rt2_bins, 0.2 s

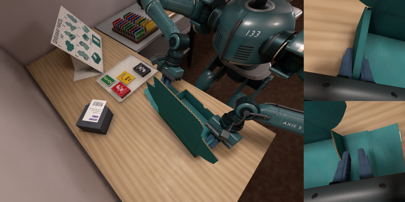R 463 -56 103, 47 8 -88, 1 -100 -9, 15. L 476 232 30, 56 -1 -83, -2 -100 0, 9. Base. Camera 690 276 617, -24 -50 -83, -81 58 -12

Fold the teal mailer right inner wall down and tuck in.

0 121 87 122 149 159 138 233 128 128 128 128 128 128 238 128 128 128
